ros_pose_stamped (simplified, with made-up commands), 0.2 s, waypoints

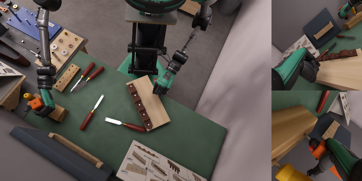R 615 -519 967, 81 -57 -13, 54 82 -22, 26, tips 16 -9 123, 17 33 98, 5 29 90, -9 28 89, -20 33 91. L 435 41 918, 43 -26 -87, -74 45 -50, 0, tips 21 -44 81, 18 -48 124, 6 -44 74, -10 -40 66, -22 -39 60. Base. Camera 718 -75 1732, -33 2 -94, -6 100 4
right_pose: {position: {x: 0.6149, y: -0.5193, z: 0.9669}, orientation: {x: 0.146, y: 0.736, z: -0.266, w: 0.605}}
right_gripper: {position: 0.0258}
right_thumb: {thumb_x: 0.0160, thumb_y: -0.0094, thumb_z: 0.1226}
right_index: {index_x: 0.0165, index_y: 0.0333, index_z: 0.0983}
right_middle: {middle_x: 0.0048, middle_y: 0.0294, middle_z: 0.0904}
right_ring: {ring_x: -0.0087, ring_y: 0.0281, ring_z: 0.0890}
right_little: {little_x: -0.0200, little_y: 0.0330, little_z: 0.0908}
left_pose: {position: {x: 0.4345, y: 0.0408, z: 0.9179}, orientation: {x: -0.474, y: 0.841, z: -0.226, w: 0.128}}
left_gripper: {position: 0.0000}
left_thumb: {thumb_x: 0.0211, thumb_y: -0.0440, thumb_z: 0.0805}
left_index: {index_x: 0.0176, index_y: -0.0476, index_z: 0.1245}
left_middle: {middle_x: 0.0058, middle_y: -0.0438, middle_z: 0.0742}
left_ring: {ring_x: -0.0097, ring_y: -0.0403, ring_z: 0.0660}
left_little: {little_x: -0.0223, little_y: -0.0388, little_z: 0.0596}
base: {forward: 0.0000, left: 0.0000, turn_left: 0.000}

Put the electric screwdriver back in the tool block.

right_pose: {position: {x: 0.6142, y: -0.5180, z: 0.9667}, orientation: {x: 0.145, y: 0.740, z: -0.265, w: 0.601}}
right_gripper: {position: 0.0239}
right_thumb: {thumb_x: 0.0147, thumb_y: 0.0003, thumb_z: 0.1250}
right_index: {index_x: 0.0205, index_y: 0.0433, index_z: 0.1083}
right_middle: {middle_x: 0.0049, middle_y: 0.0384, middle_z: 0.1024}
right_ring: {ring_x: -0.0107, ring_y: 0.0371, ring_z: 0.1010}
right_little: {little_x: -0.0200, little_y: 0.0440, little_z: 0.0998}
left_pose: {position: {x: 0.4342, y: 0.0411, z: 0.9180}, orientation: {x: -0.474, y: 0.841, z: -0.226, w: 0.128}}
left_thumb: {thumb_x: 0.0211, thumb_y: -0.0441, thumb_z: 0.0806}
left_index: {index_x: 0.0168, index_y: -0.0479, index_z: 0.1243}
left_ring: {ring_x: -0.0095, ring_y: -0.0400, ring_z: 0.0663}
left_little: {little_x: -0.0222, little_y: -0.0390, little_z: 0.0600}
